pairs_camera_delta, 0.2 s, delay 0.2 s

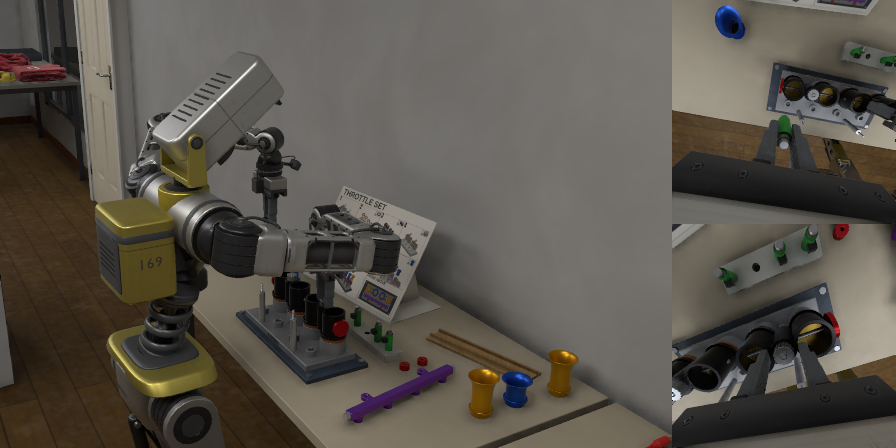R -27 183 1871, -2 94 33, 38 31 -87, 40. L -172 -14 2006, -2 94 33, 48 30 -82, 17. Base. Camera 931, 2 -95 -33

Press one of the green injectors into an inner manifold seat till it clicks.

R: position x=+48 y=-17 z=+7 rotation rx=-2.3 ry=+1.6 rz=-4.7 | L: position x=+0 y=+0 z=+0 grip=-17 | base forward=+0 left=+0 turn_left=+0.0
